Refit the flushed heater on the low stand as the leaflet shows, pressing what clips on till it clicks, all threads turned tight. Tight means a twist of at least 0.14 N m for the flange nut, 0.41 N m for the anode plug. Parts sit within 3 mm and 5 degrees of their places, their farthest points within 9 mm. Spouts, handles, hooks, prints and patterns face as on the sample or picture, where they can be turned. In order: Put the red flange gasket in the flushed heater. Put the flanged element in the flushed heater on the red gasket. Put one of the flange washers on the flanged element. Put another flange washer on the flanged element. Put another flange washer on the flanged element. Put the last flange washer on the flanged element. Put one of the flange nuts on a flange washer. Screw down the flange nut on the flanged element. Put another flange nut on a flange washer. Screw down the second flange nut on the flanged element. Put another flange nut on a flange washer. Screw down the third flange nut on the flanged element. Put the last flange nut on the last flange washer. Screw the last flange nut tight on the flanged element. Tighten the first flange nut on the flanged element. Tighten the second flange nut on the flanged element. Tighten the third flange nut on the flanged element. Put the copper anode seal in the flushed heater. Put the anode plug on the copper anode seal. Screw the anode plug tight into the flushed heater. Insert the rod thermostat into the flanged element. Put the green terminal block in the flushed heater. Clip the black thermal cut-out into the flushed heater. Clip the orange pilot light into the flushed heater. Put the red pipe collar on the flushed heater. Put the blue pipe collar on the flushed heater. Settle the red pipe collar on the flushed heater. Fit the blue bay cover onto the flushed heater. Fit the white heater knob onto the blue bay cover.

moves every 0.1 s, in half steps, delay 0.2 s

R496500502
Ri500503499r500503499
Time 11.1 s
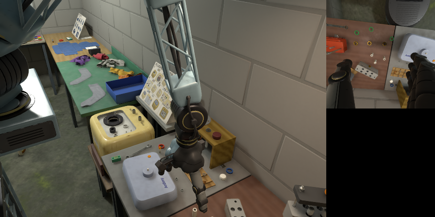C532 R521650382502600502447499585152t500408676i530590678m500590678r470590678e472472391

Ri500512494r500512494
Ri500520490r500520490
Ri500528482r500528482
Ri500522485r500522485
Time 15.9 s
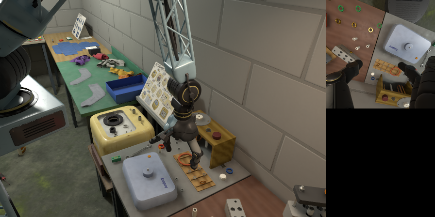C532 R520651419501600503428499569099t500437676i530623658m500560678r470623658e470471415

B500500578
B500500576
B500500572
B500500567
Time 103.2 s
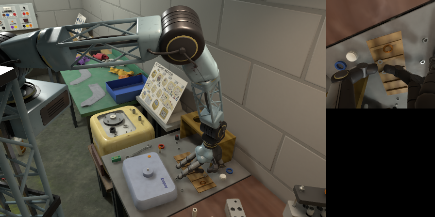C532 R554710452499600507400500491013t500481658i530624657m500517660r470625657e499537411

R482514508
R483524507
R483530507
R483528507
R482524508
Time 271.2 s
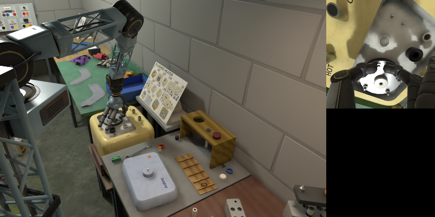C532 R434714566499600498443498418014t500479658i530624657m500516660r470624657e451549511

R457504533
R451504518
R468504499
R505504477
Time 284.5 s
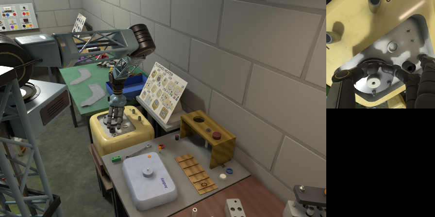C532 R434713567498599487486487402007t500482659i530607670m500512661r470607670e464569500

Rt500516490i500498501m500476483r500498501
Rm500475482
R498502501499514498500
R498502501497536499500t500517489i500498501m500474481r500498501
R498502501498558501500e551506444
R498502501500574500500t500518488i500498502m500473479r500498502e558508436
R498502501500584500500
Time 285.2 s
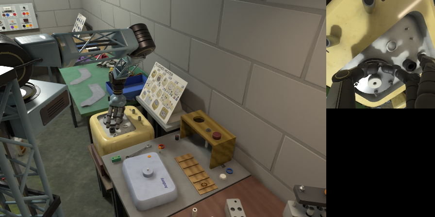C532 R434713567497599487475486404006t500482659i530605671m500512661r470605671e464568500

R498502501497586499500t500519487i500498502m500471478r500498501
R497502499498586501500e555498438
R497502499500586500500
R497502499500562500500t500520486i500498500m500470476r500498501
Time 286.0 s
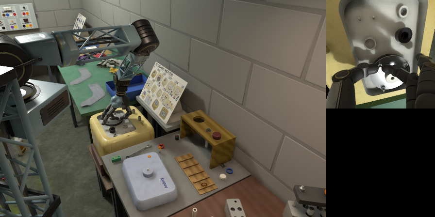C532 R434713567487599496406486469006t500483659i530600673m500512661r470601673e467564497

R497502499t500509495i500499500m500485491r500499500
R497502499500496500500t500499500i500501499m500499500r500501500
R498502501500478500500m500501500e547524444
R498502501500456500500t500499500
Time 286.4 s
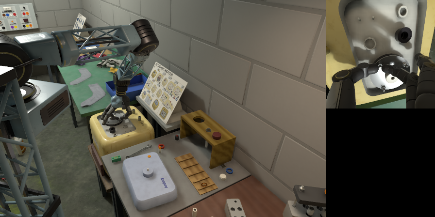C532 R434713567487599496406486469006t500483659i530599674m500512661r470599674e467564497

R496504502498436501500t500498500m500502500e544546446
R495504503500420500500t500497500m500502500e538544454
R496506502499412498500t500497500m500503500
R496504502499408498500t500499500i500512493m500504499r500511493e526516468
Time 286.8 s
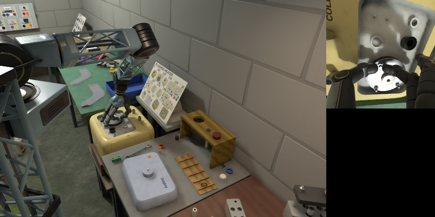C532 R434713567489599491423486438009t500481659i530600673m500514662r470601674e467567497

R496504502500406500500i500518489m500502499r500516490
R496504502500426500500t500506499i500522485m500494499r500522484e533512461
R496502502499462498500t500507499m500494499
Rm500494499
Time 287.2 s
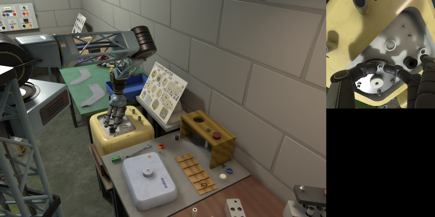C532 R435713567496599487477486404014t500480659i530613666m500517661r470612667e465570499

Rt500500499m500499499
R498504501500500500500t500508494i500498502m500485491r500498502
Rt500516489i500494505m500473481r500495505
Rt500523483i500493506m500465471r500492506
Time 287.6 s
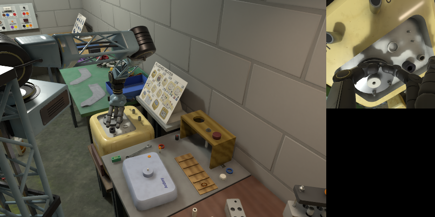C532 R435713567498599486486486402007t500483659i530624658m500513661r470624657e464570500

Ri500492506r500492506
Rt500524483i500492506m500464470r500492506
Ri500492506r500492505
Ri500492505r500492505
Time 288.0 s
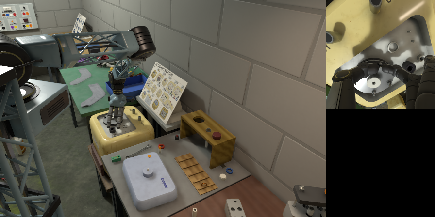C532 R435713567498599487487487402006t500483658i530616664m500513661r470616664e464570499

Ri500492505r500492505
Ri500493505m500463470r500492505
Ri500492505r500492505
Ri500495503r500492504
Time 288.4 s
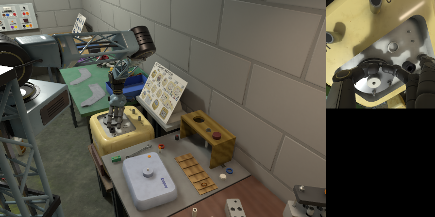C532 R435713567498599487487487402006t500484658i530607671m500513661r470607670e464570499

Ri500501499r500492504
R499504503i500501499
hold
Ri500497501r500498501
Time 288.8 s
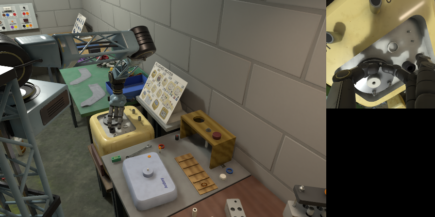C532 R435713567498599487487487402006t500484659i530603673m500513661r470597675e464570499

hold
R499504503500504500500i500496502
R499504503500522500500i500496502
R499504503498542501500
R499504503498564501500e552512442
R499504503497578499500
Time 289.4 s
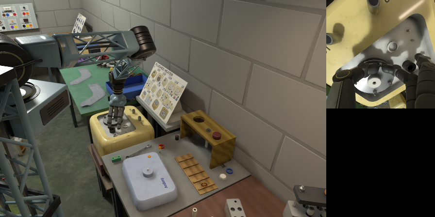C532 R435713567497599487481487403006t500484659i530598675m500513661r470595676e465570499

R498504501499586498500i500498501m500463469e555506438
R498504501499588498500
R498504501500586500500
R498504501498580501500e552498437
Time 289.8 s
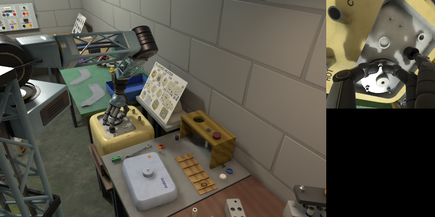C532 R435713567491599490435486425006t500484659i530597676m500513661r470595676e467570497

R498504501498552501500
hold
hold
hold
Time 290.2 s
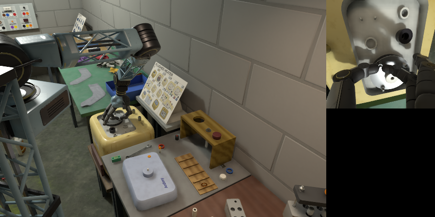C532 R435713567487599496406486468006t500484659i530595676m500513661r470595676e469567495

Rt500513492m500479486
R496506500500492500500t500500499m500499500
R496506500500472500500t500499500m500501500
R496506500499450498500t500499500e537532452
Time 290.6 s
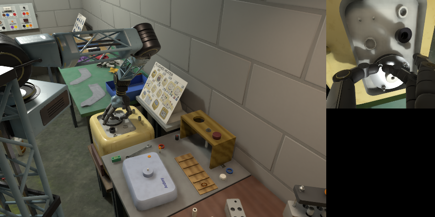C532 R435713567487599496406486469006t500484659i530595676m500513661r470595676e469567495

R496504502499430498500t500499500m500502500e538542449
R496504502500416500500t500498500m500502500
R496504502498410501500t500496500i500508496m500504500r500509496e526524468
R496504502499410498500t500498499i500517491m500503499r500517491
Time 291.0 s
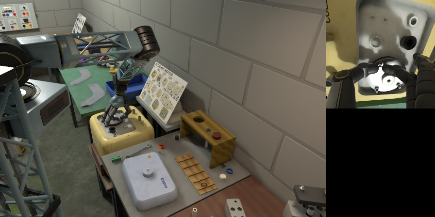C532 R434713567489599492421487440008t500483659i530595676m500514661r470595676e469570495

R496504502499410498500t500502499i500528481m500497498r500528481e525510470
R496502502500434500500t500507499m500494499r500522484
R498504501500470500500t500506500i500513489
Rt500501500m500495500
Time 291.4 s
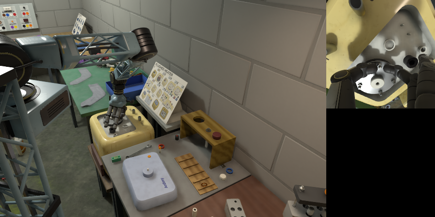C532 R434713567496599487473486405013t500480658i530612668m500516661r470610668e466572498

Rt500501499m500497498
Rt500510493i500501499m500483489r500496503
Rt500519487i500498502m500472478r500493506
Rt500524483i500494505m500466471r500492506
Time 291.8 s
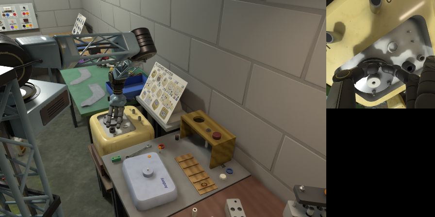C532 R434713567498599487487487402007t500483659i530621660m500512661r470624657e465572498

Ri500493506r500492506
Rt500524483i500492506m500464471r500492506
Ri500493505r500492505
Ri500495504r500492505
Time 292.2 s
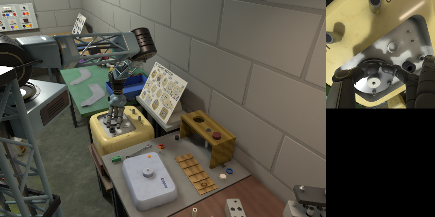C532 R435713567498599487486487402006t500483658i530616665m500512661r470616664e465572498

Ri500496503r500492505
Ri500498501r500492505
R498506501498514501500r500492505
R498506501498534501500r500491504
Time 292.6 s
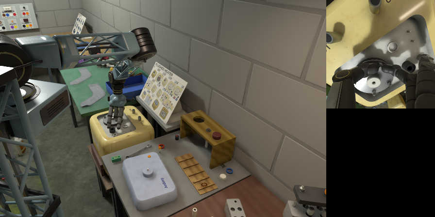C532 R434713567498599487486487402006t500483659i530609670m500512661r470607670e465572498

R498506501497556499500i500497501e549514443
R498506501497572499500i500495503r500495502
R498506501500580500500
R498506501500582500500i500494503e554504436
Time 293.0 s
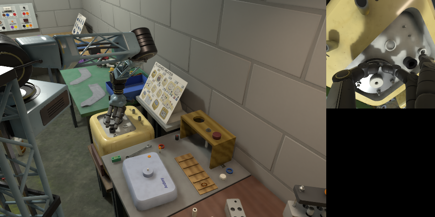C532 R434713567495599487466486407006t500483659i530607671m500512661r470596675e466572497

R498506501498560501500i500497502m500464470
R498506501498528501500
Ri500498501
Ri500500499
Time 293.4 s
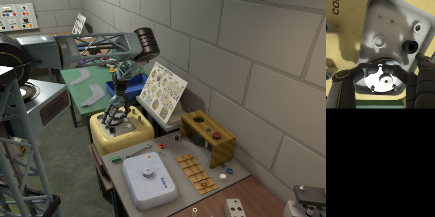C532 R434713567489599492424486437006t500483659i530600674m500512661r470595676e469571495

R497500499500500500500
Ri500499500
Ri500495502
hold
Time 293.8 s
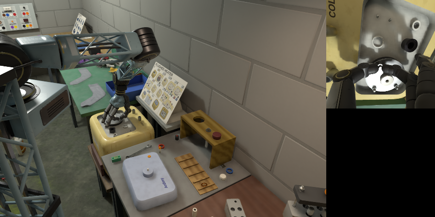C532 R434712567489599492422486439006t500483659i530600674m500512661r470594676e469570494

hold
R498504501497498499500t500513492i500501500m500479487
R498506501497496499500t500499500i500503499m500499500
R498506501497490499500m500501500
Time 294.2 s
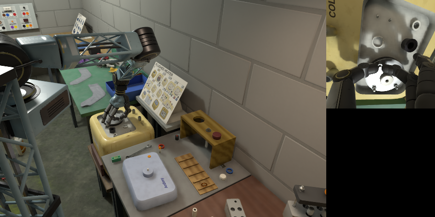C532 R434712567489599492422487439006t500483659i530595676m500512661r470594676e469570494

R498506501500484500500t500499500
R498506501500474500500t500498500m500502500
R496504502500468500500m500502500
R495504503500476500500t500495500m500505500
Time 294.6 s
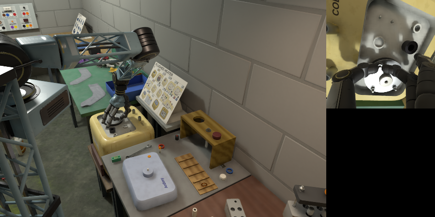C532 R435713567490599491427486433007t500483659i530598675m500513661r470594676e468570495

Rt500498500i500508496r500509496
Rt500500499i500516490m500503499r500519490
Rt500504499i500525482m500496499r500529481
Rt500507499i500520485m500493499
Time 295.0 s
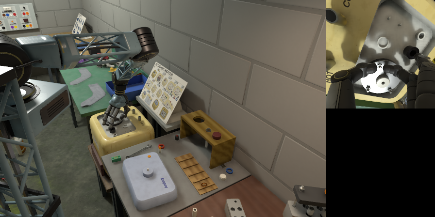C532 R434713567491599490438486422014t500479659i530599674m500517662r470596676e467571496

Rm500494499
Rt500505500m500494500
Rt500501499i500501499m500496498r500501499
Rt500508494i500496503m500485490r500496504
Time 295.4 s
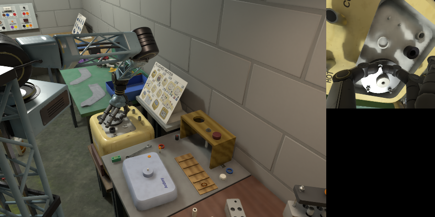C532 R435713567491599490438487423006t500483658i530623658m500513661r470623658e467571496

Rt500516488i500494505m500473480r500493506
R498504501t500523483i500492506m500466471r500493506
Ri500492506r500492506
Rt500524483i500492506m500464470r500492506
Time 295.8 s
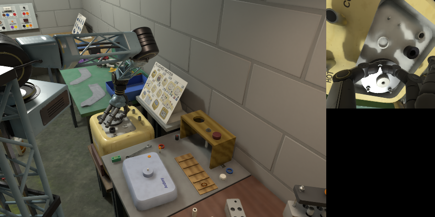C532 R434713567491599490438487423005t500483658i530621659m500512661r470622660e467571496

Ri500492505r500492506
R498504501497502499500i500492505r500492505
R498504501497516499500i500492505r500492505e544516446
R498504501498530501500i500493504r500493504
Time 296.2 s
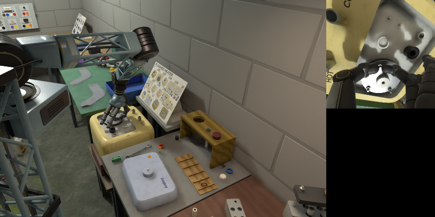C532 R435713567491599490438487422005t500484658i530612666m500512661r470612667e467570496

R498504501500546500500i500494504r500492504
R498504501500556500500i500494504
R498504501498562501500i500494503r500494503e550504438
R498504501498558501500i500493504r500494503
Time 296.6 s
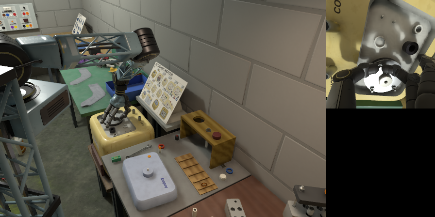C532 R435713567489599491424486436005t500484659i530603671m500512661r470603672e468570495

R498504501497536499500
R497504499499514498500
hold
hold
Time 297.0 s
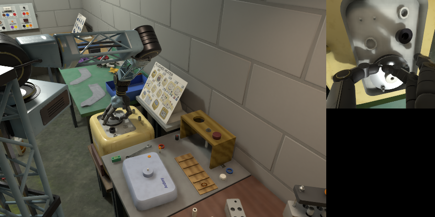C532 R435713567487599496406486468005t500484659i530596676m500512661r470596676e470568494

R496504502498496501500t500518487m500470478
R495506503498490501500t500507496m500489494
R495506503498472501500t500499500m500499500e538526449
R495506503500452500500m500501500e538534449
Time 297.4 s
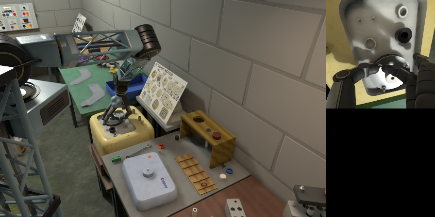C532 R435713567487599496406486469005t500484659i530595676m500512661r470595676e470568494

R496506502500432500500t500499500e536542453
R496504502500418500500t500499500m500502500e531536458
R496504502499410498500t500496500m500503500
R495504503499408498500t500494500m500505500e521514472
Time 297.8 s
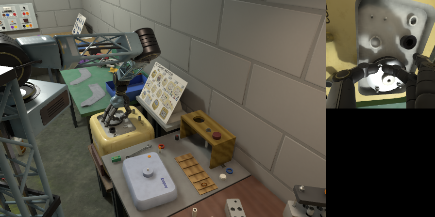C532 R434713567489599492420486441007t500483659i530595676m500513661r470595676e469571494

R496504502499412498500t500503499i500530480m500496499r500530480
R496504502498444501500t500507499m500493499
R496502502500478500500t500507499m500493499
R496504502t500505500m500499499r500509493
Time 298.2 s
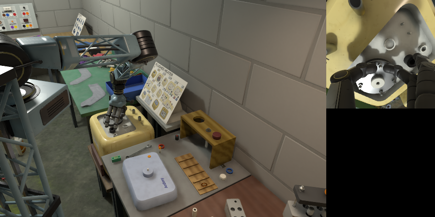C532 R434713567496599487472486405013t500479659i530600674m500516661r470600674e466574497

Rt500504497i500501499m500491495r500501499
Rt500513491i500494505m500478485r500494505
Rt500520485i500493506m500467474r500493506
R498504501t500523483i500492506m500464470r500492506
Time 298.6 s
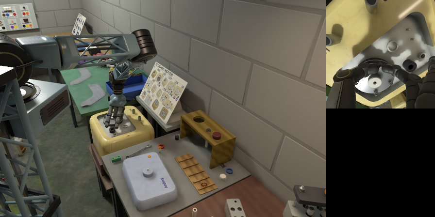C532 R434713567497599487481487403005t500484659i530624657m500513661r470625657e466573498

Ri500492506m500463470r500492506
R498504501498504501500t500523483i500492506r500492506
R498504501498520501500i500492505m500463469r500492505e544512448
R498506501497540499500i500492505r500492505
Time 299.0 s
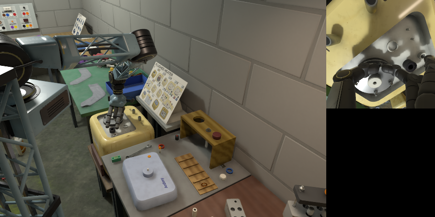C532 R434713567497599487481487403005t500484659i530615664m500512661r470615664e466573498

R498506501499560498500i500492505r500492505e550510441
R498506501499574498500i500492505r500492505
R498506501498582501500i500492505r500492505e555510433
R498506501498584501500t500524482i500493504r500493503
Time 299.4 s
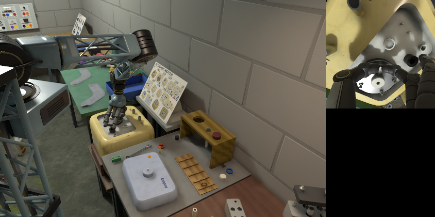C532 R434713567494599488457487411005t500484659i530606670m500512662r470606670e467573496

R497504499498582501500e552506437
R497504499498576501500
R497504499498550501500r500497501
hold
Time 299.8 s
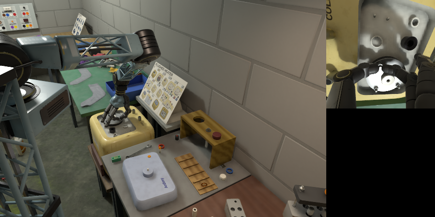C532 R434713567488599493415486449005t500484659i530598675m500512662r470597675e470572493

hold
hold
R496506500499498498500t500513492m500479486
R496506500499492498500t500500499m500499500r500501500e538524449
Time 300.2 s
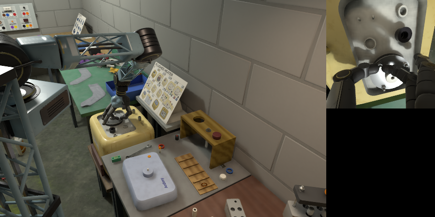C532 R434713567486599496406486469005t500484659i530597676m500512662r470595676e471570492

R496506500498472501500t500499500m500501500
R496506500498452501500t500499500e535530451
R496504502500430500500t500499500m500502500e533534452
R496504502500418500500t500498500
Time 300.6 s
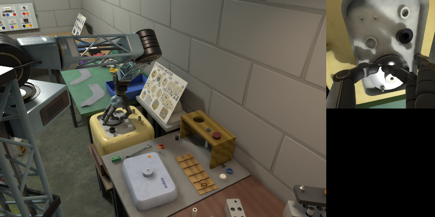C532 R434713567487599495409486462006t500483659i530597676m500512662r470595676e471572492

R498504501500412500500t500495500i500502499m500505500r500501499e525520466
R496504502499410498500t500495499i500514492m500504499r500515492
R496504502499412498500t500503499i500527481m500496498r500529481e520508475
R496504502499440498500t500507499m500493498
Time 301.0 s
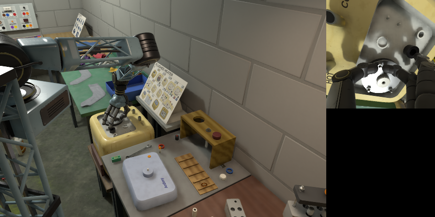C532 R435713567491599489443486419010t500481659i530597676m500514662r470596676e469575494

Rt500507500m500494499
Rt500505500i500506495m500499500
Rt500502499i500502499m500496498r500501499
R496504502t500508494i500497503m500485491r500496504
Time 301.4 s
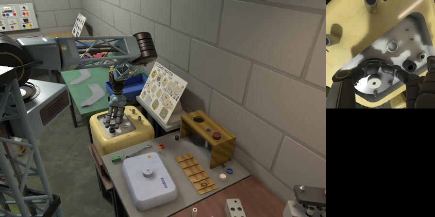C532 R434713567498599486482486403006t500483658i530622658m500512661r470623658e467575496

Rt500516489i500493506m500473481r500493506
Rt500522483i500493506m500465471r500493506
Ri500492506r500492506
Rt500524483i500492506m500464470r500492506
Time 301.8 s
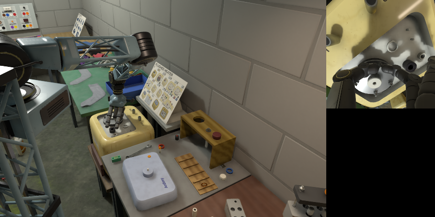C532 R434713567498599487481486403005t500484658i530622660m500512661r470621660e466575497

Ri500492506r500492506
Ri500492505r500492505
Ri500492505m500463470r500492505
R498504501498502501500i500492505r500494504
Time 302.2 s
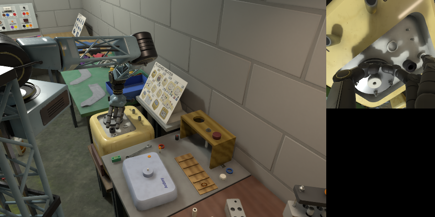C532 R434713567498599487481487403005t500484659i530612667m500512661r470612667e466575497

R498504501498518501500i500492505r500493504
R496504502500538500500i500493504r500495503
R496504502500558500500r500498501e550510441
R496504502498572501500r500498501
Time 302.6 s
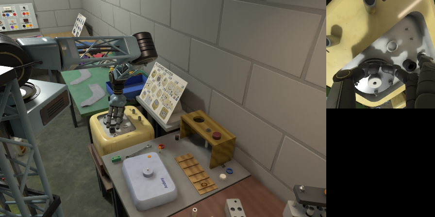C532 R434713567497599487477486404005t500484659i530603673m500512661r470604673e467575496

R498504501498580501500e553512434
R498504501497578499500i500498501
R496504502497552499500
R496504502499522498500e540512448
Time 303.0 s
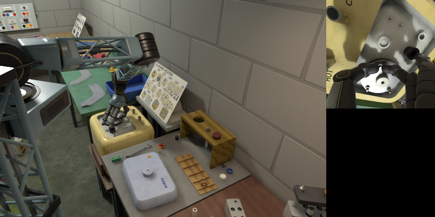C532 R434713567490599490435486425005t500484659i530599675m500512661r470600674e470575493

R496504502500504500500
hold
hold
R496504502497498499500t500520486m500469476r500499500
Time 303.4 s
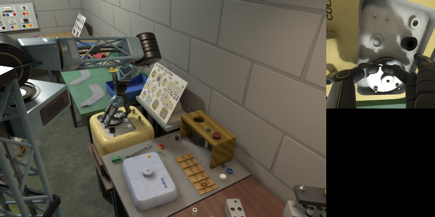C532 R434713567489599493419487443005t500484659i530597676m500512661r470600675e471574492

R497504499497492499500t500508495m500487492
R497504499498478501500t500499500m500499500r500501500
R497506499500462500500m500501500r500501500
R496506502500440500500t500499500e526514465
